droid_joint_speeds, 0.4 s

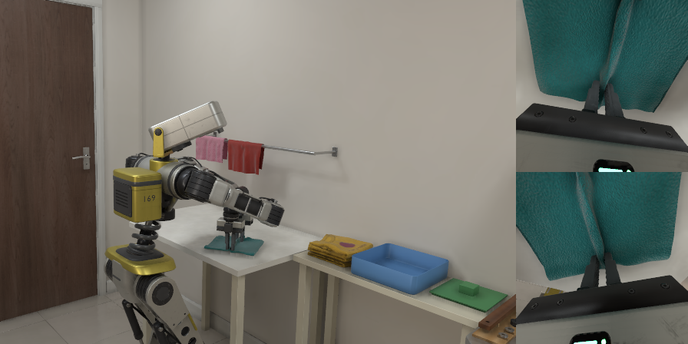R joints 66 16 -87 101 66 -90 50, 364 2 20, 0 1 -100, 55 -83 -1, 12. L joints 86 20 -108 82 88 -70 -83, 474 70 19, 1 0 -100, -55 84 0, 12. Torso joints 400. Base. Camera -833 -1451 649, 67 73 -16, 74 -67 4

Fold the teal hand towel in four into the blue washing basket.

[0.00, -0.01, 0.00, -0.01, 0.01, -0.01, 0.00, 0.94, 0.00, 0.01, 0.00, 0.01, -0.01, 0.01, 0.00, 0.95, 0.000, 0.000, 0.000, 0.000]
